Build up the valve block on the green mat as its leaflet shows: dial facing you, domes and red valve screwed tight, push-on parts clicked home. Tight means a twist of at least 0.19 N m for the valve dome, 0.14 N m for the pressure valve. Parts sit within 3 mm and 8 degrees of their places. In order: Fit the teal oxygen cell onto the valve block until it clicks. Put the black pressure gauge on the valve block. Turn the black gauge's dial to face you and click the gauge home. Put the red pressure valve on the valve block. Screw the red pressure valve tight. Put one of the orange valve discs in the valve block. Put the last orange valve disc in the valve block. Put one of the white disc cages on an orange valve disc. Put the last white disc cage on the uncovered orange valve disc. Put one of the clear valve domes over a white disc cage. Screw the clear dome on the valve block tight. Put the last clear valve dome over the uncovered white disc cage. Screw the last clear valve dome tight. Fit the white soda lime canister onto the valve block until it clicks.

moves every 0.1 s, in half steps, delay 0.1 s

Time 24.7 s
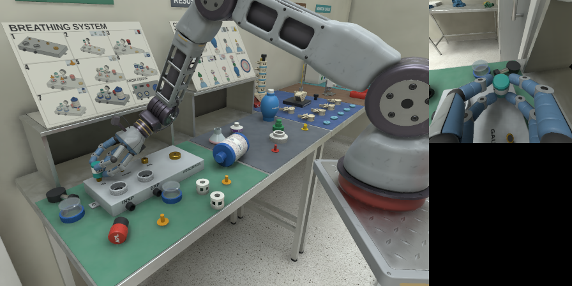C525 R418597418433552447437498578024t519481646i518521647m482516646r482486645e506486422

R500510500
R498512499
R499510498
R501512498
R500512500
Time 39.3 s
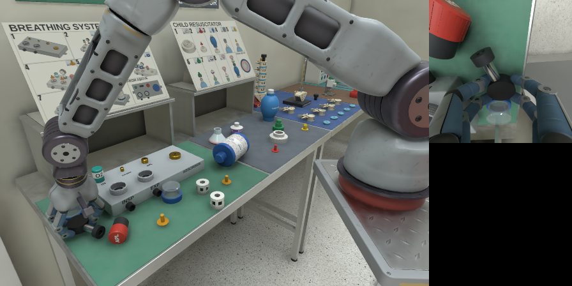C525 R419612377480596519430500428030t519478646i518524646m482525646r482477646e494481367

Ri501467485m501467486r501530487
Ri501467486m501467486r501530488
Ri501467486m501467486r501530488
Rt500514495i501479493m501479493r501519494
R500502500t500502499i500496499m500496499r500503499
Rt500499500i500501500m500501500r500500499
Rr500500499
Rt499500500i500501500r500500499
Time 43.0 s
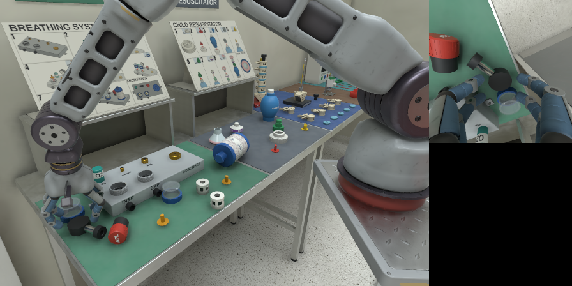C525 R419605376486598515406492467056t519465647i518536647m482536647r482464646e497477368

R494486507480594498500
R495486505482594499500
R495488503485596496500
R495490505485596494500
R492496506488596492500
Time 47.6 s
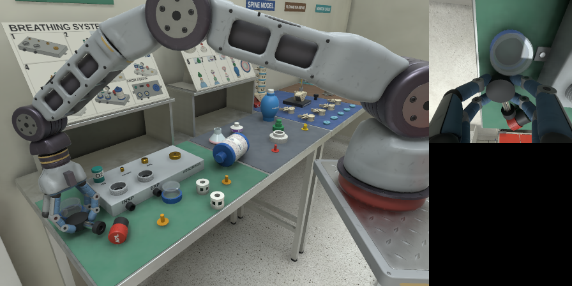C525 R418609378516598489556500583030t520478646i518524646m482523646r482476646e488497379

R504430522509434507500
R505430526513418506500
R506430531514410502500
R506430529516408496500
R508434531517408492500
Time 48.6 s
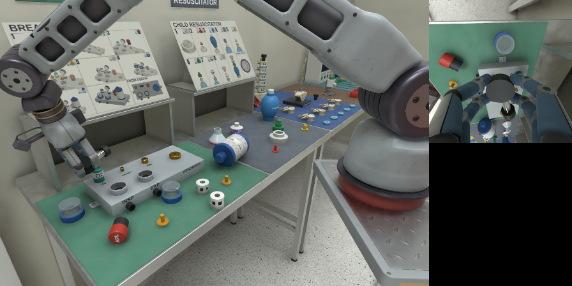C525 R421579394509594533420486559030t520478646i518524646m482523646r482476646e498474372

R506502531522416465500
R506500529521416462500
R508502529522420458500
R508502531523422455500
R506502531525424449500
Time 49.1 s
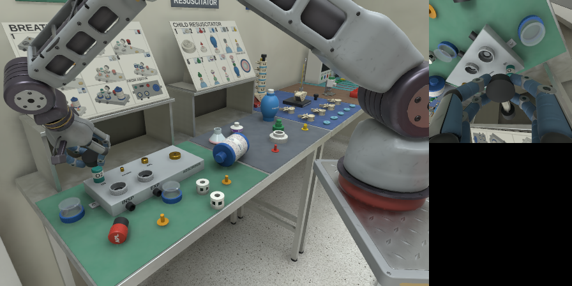C525 R423579403504581558404519481030t520478646i518524646m482523646r482476646e498474369

R506502531526428445500
R506502531527430443500
R506502531525434441500
R508502531526438437500t498520492i501469486m501470487r501531487
R506502531529440433500
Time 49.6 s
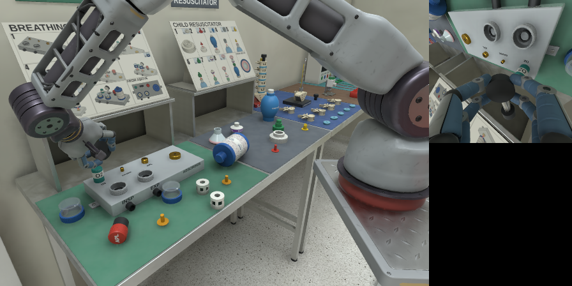C525 R424579412501566575447564444030t520478646i518524646m482523646r482476646e497476367

R506504531528444429500
R508502531529448427500i501469487m501470487r501531487
R507502533530452425500i501469487m501470487r501531487
R508502531530456423500i501469487m501470487r501531487
R505504533531460421500i501469487m501470487r501531487
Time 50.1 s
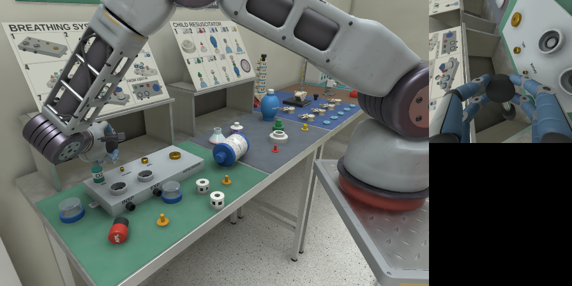C525 R426579420498545589525586457030t519478646i518524646m482523646r482476646e494482367

R506504531531464419500i501469487m501470487r501531487
R505504533532468418500i501469487m501470487r501531487
R506504531532472418500i501469487m501470487r501531487
R506506529529480427500i501469487m501470487r501531487
R506510523523486440500i501469487m501470487r501531487
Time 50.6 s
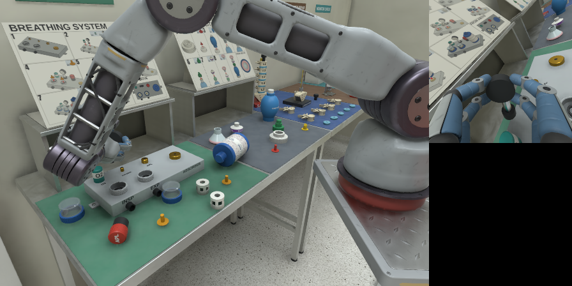C525 R427580429495522597587549494030t519478646i518524646m482523646r482476646e490490368

R502510515516492459500i501469486m501470487r501531486
R502508509508496477500i501469486m501470487r501531486
R501506504505498491500i501469487m501470487r501531487
Ri501469486m501470487r501531487
Ri501469486m501470487r501531487
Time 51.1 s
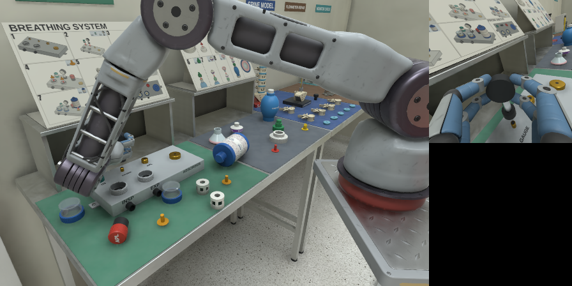C525 R428581432494513599597525503030t519478646i518524646m482523646r482476646e488496370

Ri501469486m501470487r501531487
Ri501469486m501470487r501531487
Ri501469486m501470487r501531487
Ri501469486m501470487r501531487
Ri501469486m501470487r501531487
Ri501469486m501470487r501531487
Ri501469486m501470487r501531487
Ri501469486m501470487r501531487
R501504496i501469486m501470487r501531487
R502508494i501469486m501470487r501531487
R501512490i501469486m501470487r501531487
R501514488i501469486m501470487r501531487
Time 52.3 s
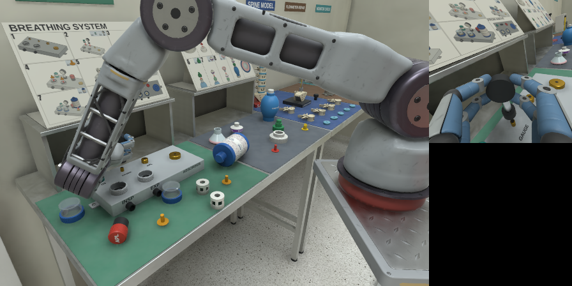C525 R428582431494513599597525503030t519478646i518524646m482523646r482476646e488497370

R501514490i501469486m501470487r501531487
R502510492501500498500i501469486m501470487r501531487
R501506496i501469486m501470487r501531487
Ri501469486m501470487r501531487
Ri501469486m501470487r501531487
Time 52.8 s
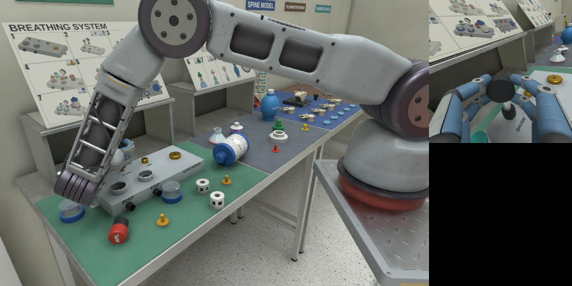C525 R428585429494513599597524503030t519478646i518524646m482523646r482476646e487499368

Ri501469486m501470487r501531487
Ri501469486m501470487r501531487
R500504500i501469486m501470487r501531487
R502510501i501469486m501470487r501531487
R502512501i501469486m501470487r501531487
R500510500501500502500i501469486m501470487r501531487
R500510500i501469486m501470487r501531486
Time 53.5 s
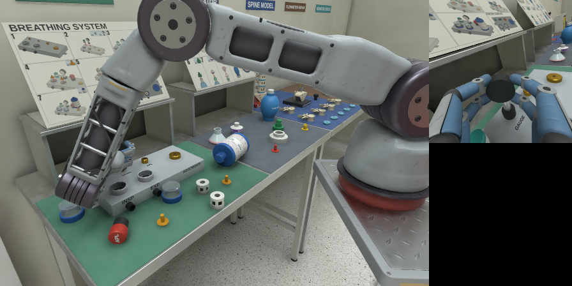C525 R428587429494513599597525503030t519478646i518524646m482523646r482476646e486501368

R500508500500500500500i501469486m501470487r501531486
R500502500i501469486m501470487r501531487
Ri501469486m501470487r501531487
Ri501469486m501470487r501531487
Rt499514496i501479493m501480493r501521493
R500500500501500498500t500503499i500495499m500495499r500505499
R500500500501500496500t500499500i500501500m500501500r500500501
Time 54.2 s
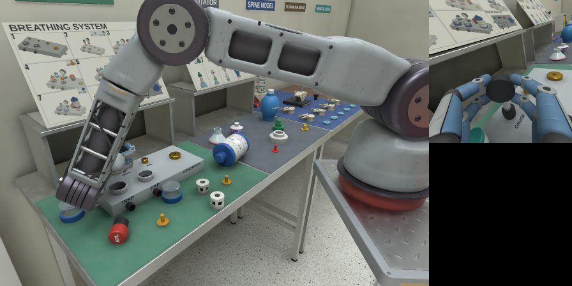C525 R428588429494512599597525503031t519477646i518524646m482523646r482476646e486502368

Rr500500499
Rr500500499
Rt500499500i500500499m500501500
Rt500497500i500503500m500503500r500497500
Rt499491500i500508500m500508500r500492500
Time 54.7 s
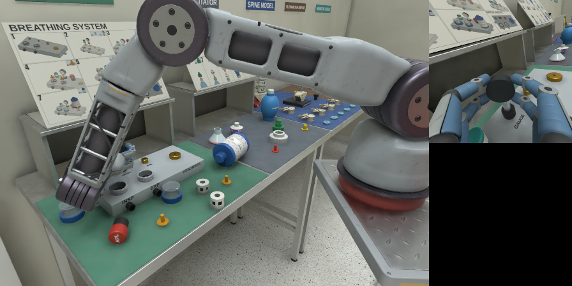C525 R428588429494512599597523503035t519475646i518526646m482526646r482474646e486502368

Rt499488500i500510501m500511500r500489501
Rt499493500i500507501m500510500r500493501
Rt500498500i500503500m500504500r500498500
hold
Rm500498500
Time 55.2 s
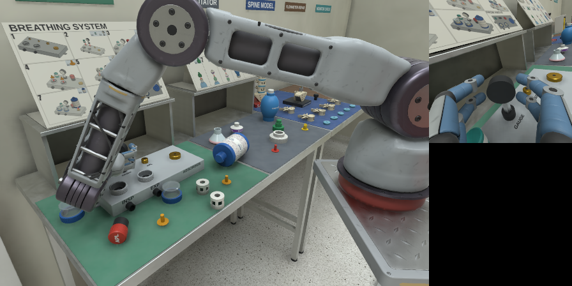C525 R429588429494512599597523503054t518465646i518535647m482537646r482465646e486502368

hold
R501500496498500501500
R502498486497500503500
R505494476493502509500t500502500i500498500m500498500r500502500
R509488467483504516500t500505500i500494500m500495500r500505500
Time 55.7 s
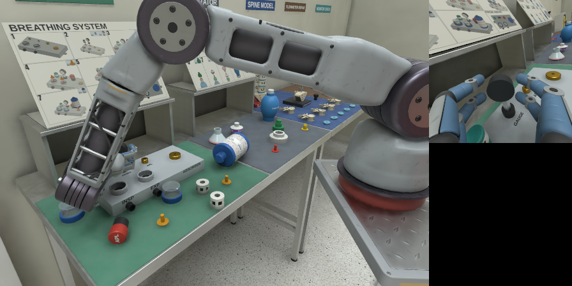C525 R429588427494513599597525503054t518465646i518535646m482535646r482465646e486501367

R516482465470506525500t500509500i500491500
R521480471459510534500t500504500i500495500m500495500r500504500
R524480480449514540500t500504500i500495500m500495500r500504500
R527476485445520540500t500503500i500497500m500495500r500504500
R528476489443526538500t500501500i500499500m500499500r500502500
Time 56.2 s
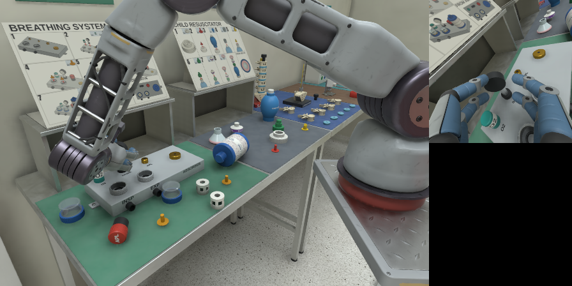C525 R434584420494544590586549482038t518473646i518527646m482528646r482471646e493484366

R523478494444530536500t500509498i500487497m500487497r500513497
R516478501443534534500t500501500i500499500m500498500r500501500
R505478512443536532500t500504499i500494499m500494499r500505499
R492478523444540528500t500496501i500505501m500504501r500496501
R478480533443542523500i500504501r500497501
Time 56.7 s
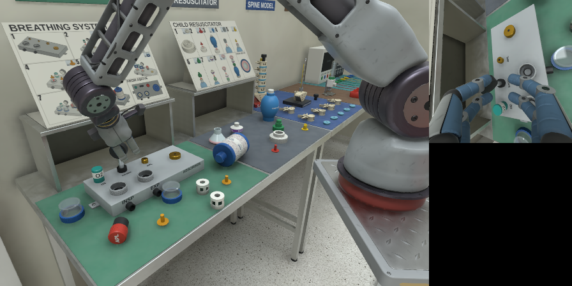C525 R438580419497581559556551434027t518478645i518521646m482521646r482478645e506463375

R472480540445544520500t500497501m500504501
R471480544444546513500
R472484540445546509500
R474490534453542505500
R480496526464534502500
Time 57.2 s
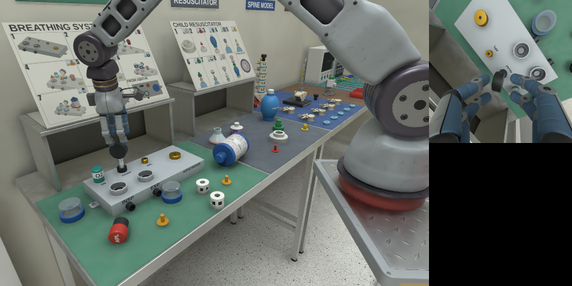C525 R431575428499599515516515402034t518475646i518525647m482525646r482475646e509463393

R487502515475522501500
R493506509485512500500
hold
hold
hold
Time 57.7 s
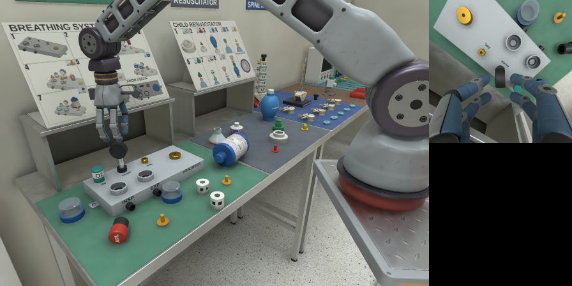C525 R428576431500600499502499400034t518475646i518525647m482525646r482475646e507469401

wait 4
R502506501
R502514501
R502524501502500501500
R502532501t500501500i500498500m500499500r500501500
R500536500t500505500i500495500m500495500r500504500
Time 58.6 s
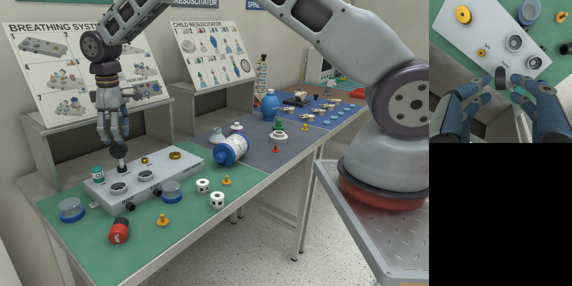C525 R429578431500600500502500400034t518475646i518525647m482525646r482475646e507470401

R500536500
R500528500t500505500i500495500m500495500r500504500
R500518500t500505500i500495500m500495500r500504500
Rt500505500i500495500m500495500r500504500
Rt500505500i500495500m500495500r500504500
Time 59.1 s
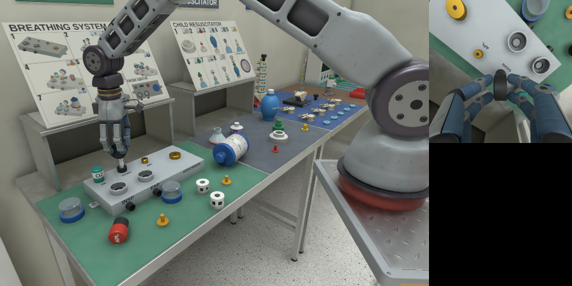C525 R429586431500600500502500400021t518481646i518519647m482519646r482480646e504473402

R500500500t500499500i500501500m500498500r500504500
Rt500505498i500492497m500493497r500506498
Rt500516493i500477490m500478490r500521491
Rt500526487i500464480m500466480r500534481
Rt500528485i500462477m500463478r500537478
Rr500536479
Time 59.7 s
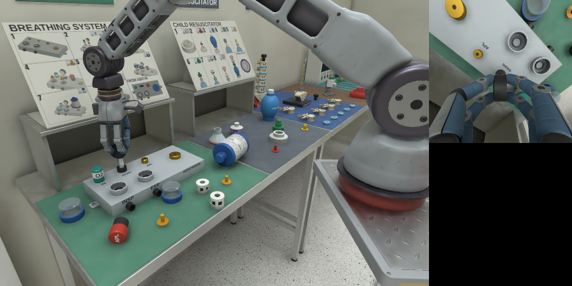C525 R429586431500600500502500400015t518484646i518516646m482515646r482484646e504474402

hold
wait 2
R500500500500512500500
R500500500500528500500
R500500500500552500500
R498500499499572502500
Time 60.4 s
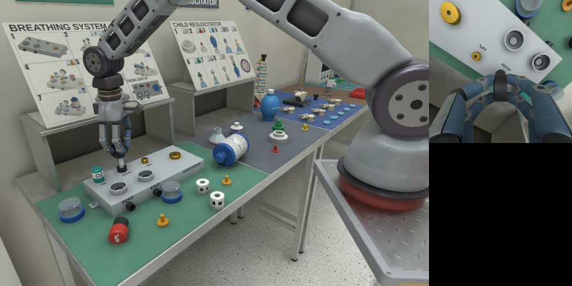C525 R429587431500600500488500401015t518485646i518516646m482515645r482484645e504474402

R498500499499588502500
R500498500498598499500
R500498500498602499500
R500500500500604500500
R501500498500604500500
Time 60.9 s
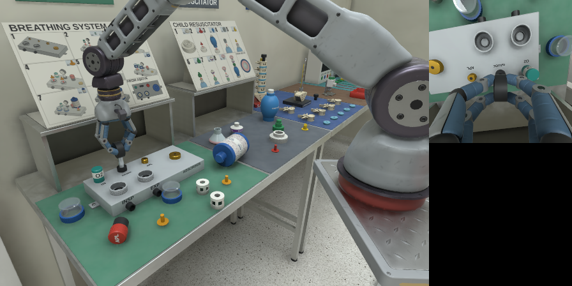C525 R429586431500600500418500442015t518485646i518516646m482515645r482484645e504474402

R499500498500604500500
R500500500500604500500
R500500500500602500500
R500500500500594500500
R500500500500584500500
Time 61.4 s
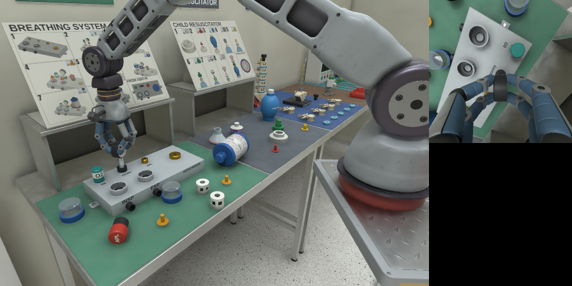C525 R428586430500600500405500531015t518485646i518516646m482515645r482484645e504474402

R500500500500562500500
R500500500500540500500
R501500498500520500500
hold
R500498500
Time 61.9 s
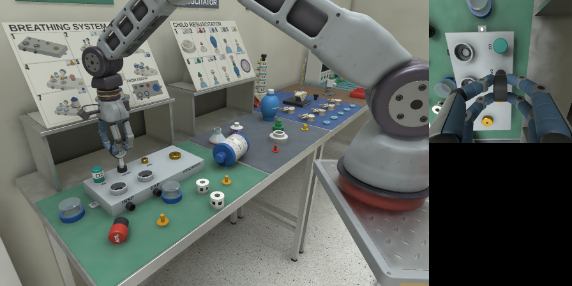C525 R428587430500600500426500567015t518485646i518516646m482515645r482484645e504474402

hold
R500500500
R500506500
R500510500
R500514500
R501518498
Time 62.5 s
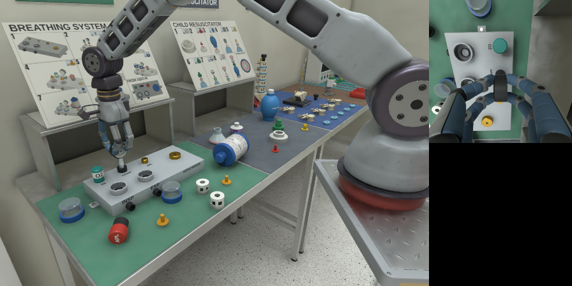C525 R428587431500600500425500566015t518485646i518516646m482515645r482484645e504474402

R502522499
R502526499
R502526499
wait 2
R502516499
R502508499
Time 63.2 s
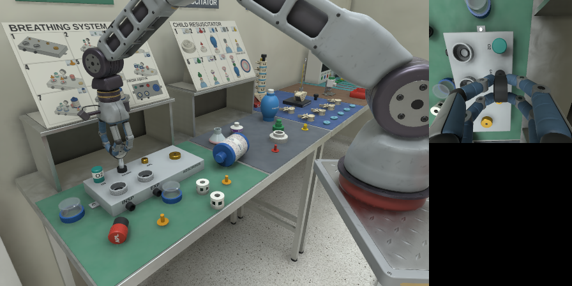C525 R428587431500600500425500566015t518485645i518516646m482515645r482484645e504474402

R502500499
R502494499
R501492498
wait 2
R501496498t500514494i500479491m500480491r500519492
R501500498t500501500i500499500m500499500r500501500
Rt500499500i500501500m500501500r500499500
hold
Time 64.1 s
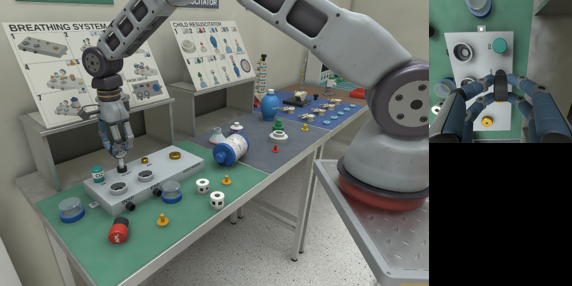C525 R428587431500600500425500567017t518484646i518517646m482517646r482484646e504474402

Rt500499499
Ri500500499m500500499r500499500
Rt500496500i500503500m500503500r500496500
Ri500503500m500503500
R500498500t500498500m500503500r500498500
R500488500t500499500i500502500r500499500
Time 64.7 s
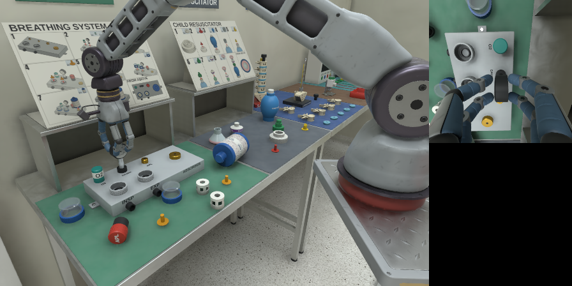C525 R428587430500600500425500566026t518479646i518521646m482521646r482479646e504474402

R502474501t500498500m500502500r500499500
R503456490502496501500t500498501r500498501
R507448475504490501500t500496501i500502500m500503501r500497501
R515454448510482501500t500494501i500506501m500506501r500493501
R521470427515474500500t500491500i500509500m500509500r500491500
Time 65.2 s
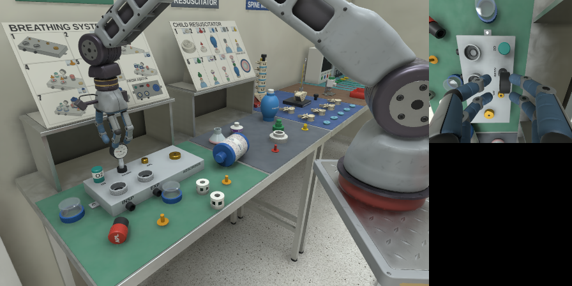C525 R430577425500600504421498561033t518475647i518524646m482525647r482476647e508466397

R525484405516466501500t500491500i500510500m500509500r500490500
R528496396519460499500
R529500392521460498500
R528506394522460496500i500501500
R527516397520462495500
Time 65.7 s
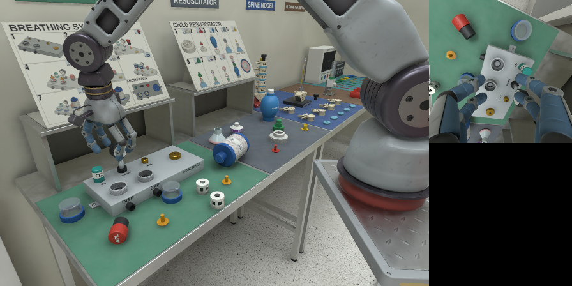C525 R437575399496598521405490530051t518466646i518534647m482533647r482466647e514455378

R526530401519464493500
R524546407519468493500
R523560413519470493500
R522568417517472492500
R520570421515472492500
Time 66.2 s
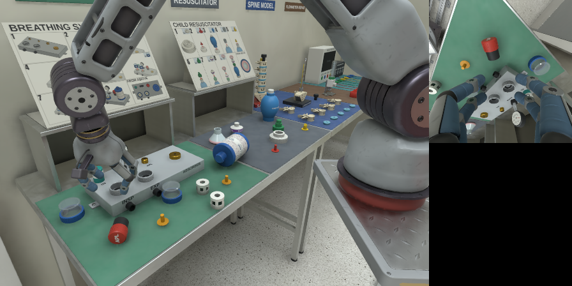C525 R443586378494594535400493502051t518466646i518534647m482533647r482466647e512457364

R517566434513476491500
R514558452510482493500
R508540473507488496500
R503524488
R501512496
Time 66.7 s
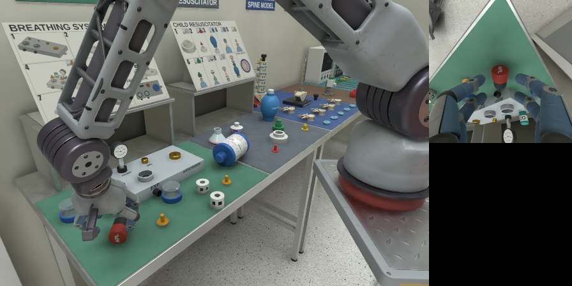C525 R446600365493590543401500484051t518466646i518534647m482533647r482466647e506466351

R500506500500500500500
hold
hold
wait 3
R499504504
R498512508500502500500
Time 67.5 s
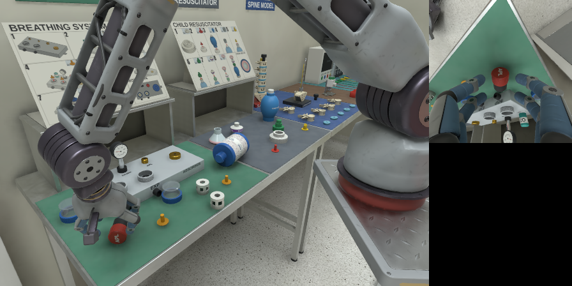C525 R446601365493590543401500484051t518466646i518534647m482533647r482466647e505467351

R498524514500504500500
R497532518500504500500t500502500i500498500m500498500r500502500
R496538520t500505500i500495500m500495500r500505500
R497536518
R498528514t500505500i500495500m500495500r500505500
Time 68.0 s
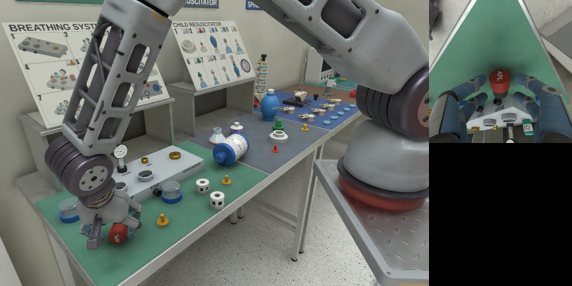C525 R446608369494590543401500486046t518469647i518531647m482531647r482469647e502472352

R497518510t500505500i500495500m500495500r500505500
Rt500505500i500495500m500495500r500505500
Rt500505500i500495500m500495500r500505500
Rt500505500i500495500m500495500r500505500
Rt500499500i500500499m500495500r500505500
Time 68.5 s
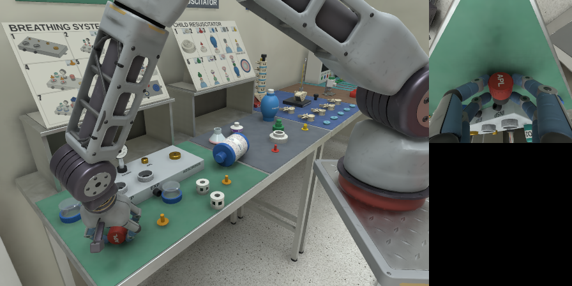C525 R445612371494590543401500486033t518476647i518525647m482524647r482476647e499475353

Rt500499500m500499500r500505500
Rt500507498i500490497m500491497r500508497
Rt500515495i500480494m500481493r500518493
hold
hold
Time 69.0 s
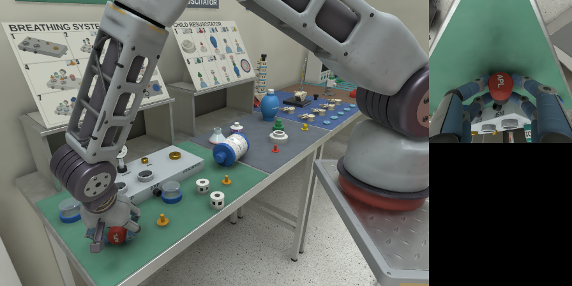C525 R445612371494590543401500486030t518478646i518524646m482522646r482479646e499475353

R500500500
Rm500481493r500517494
Ri500481494
hold
Rt500513496i500480494m500480493r500519494
R500498500t500514495i500480493r500519493
R501488504499502502500i500479493m500479492r500520493
R502476509497502503500r500520492
R501456525489506509500t500515495i500478493m500478492r500521492
R501442542479510515500i500478492
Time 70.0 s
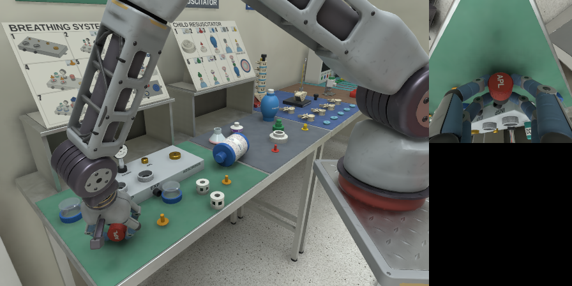C525 R445609372493590542401499487029t519478646i518523646m482522646r482479646e501473354

R500432565469514520500t500517494i500475491m500475490r500523491
R501434575462516523500
R502442573463516521500
R501454563468514518500
R501460556470514517500
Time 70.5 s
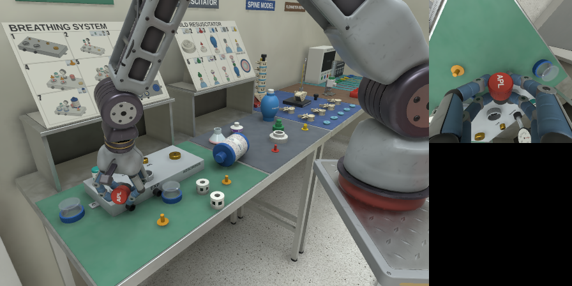C525 R445594386481596519402480502029t519478646i518523646m482522646r482479646e513456373

R502464552471514515500
R500472550474512511500
R499480548474510509500
R499480548474510511500
R501484554470512512500
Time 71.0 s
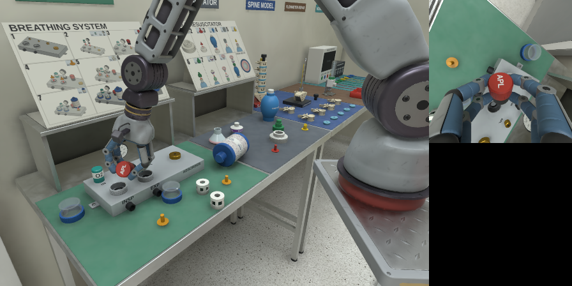C525 R445585399470595497406471520029t519478646i518523646m482521646r482479646e520450387

R502490567463514514500
R499496577456516515500
R498498589448518514500
R499500599442520515500
R499502606438520514500
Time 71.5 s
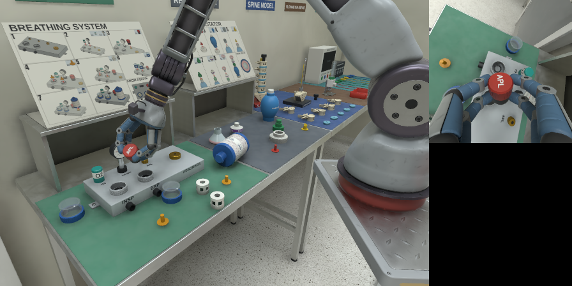C525 R445583417457585470414472543029t519478646i518523646m482521646r482479646e523455407

R500504602437516511500
R500516594441514510500
R500526579450510507500
R501540554463506504500
R501546534479504502500
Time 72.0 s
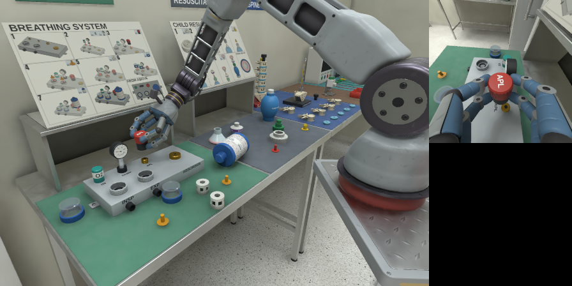C525 R444585441444556439424494564029t519478646i518523646m482521646r482479646e523477436

R500540515489502501500
R499528504
R501516498
R501504498502502501500
hold
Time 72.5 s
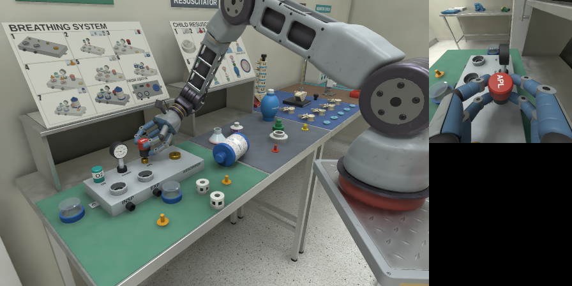C525 R444593445442549434425500566029t519478646i518523646m482521646r482479646e522489442

hold
R500500500i500475490
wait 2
R500500500
R498504501
R496510501
R496512501
